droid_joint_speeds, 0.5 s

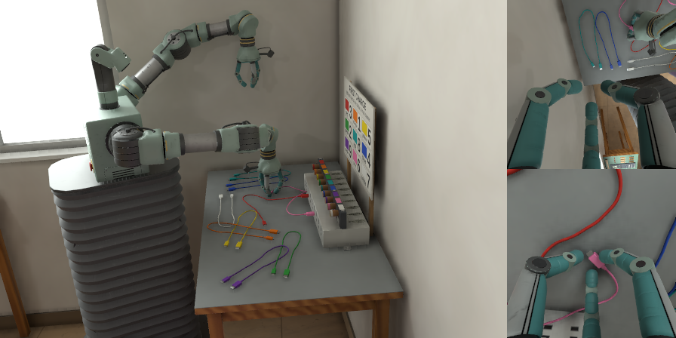R joints 87 9 -108 68 117 -82 29, 576 -27 16, 2 3 -100, 60 80 4, 25, tips 0 -21 147, 18 10 147, -17 10 147. L joints 129 11 -132 44 -83 122 -110, 600 178 407, 0 0 -100, 0 -100 0, 30, tips 0 23 147, 20 -11 147, -20 -11 147. Torso joints 324. Camera -118 -1737 902, 32 86 -39, 93 -37 -7

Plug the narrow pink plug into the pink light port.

[0.02, -0.06, -0.03, -0.06, 0.01, 0.02, 0.24, 0.83, 0.000, 0.002, 0.000, 0.000, 0.000, 0.000, 0.000, 0.000, 0.000, 0.00, 0.00, 0.00, 0.00, 0.00, 0.00, 0.00, 0.79, 0.000, 0.000, 0.000, 0.000, 0.000, 0.000, 0.000, 0.000, 0.000, 0.000]
